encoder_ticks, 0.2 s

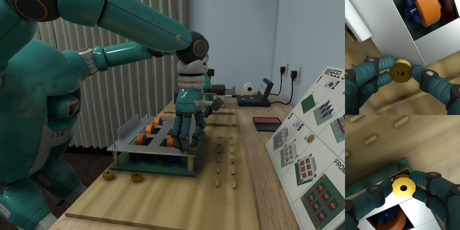R joints 146 47 -125 76 129 -68 156, 604 -135 846, -2 -1 -100, -42 -91 2, 20, tips 0 -19 145, 12 17 146, -12 18 146. L joints 123 56 -83 82 -81 86 -159, 600 143 847, 2 0 -100, -85 53 -2, 20, tips 0 19 145, 12 -17 146, -12 -20 146. Torso joints 334. Base. Camera 680 -649 1083, -22 93 -29, 98 22 -4
3708,2588,629,2916,3519,1273,3819,20,0,-19,145,12,17,146,-12,18,146,3447,2687,1100,2981,1131,3032,236,20,0,19,145,12,-17,146,-12,-20,146,334,0,0,2048

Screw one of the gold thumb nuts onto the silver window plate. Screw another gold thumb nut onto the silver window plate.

3707,2594,637,2926,3507,1278,3787,23,0,-22,145,12,19,146,-12,20,146,3445,2685,1101,2968,1141,3036,263,24,0,21,145,12,-20,146,-12,-22,146,334,0,0,2048
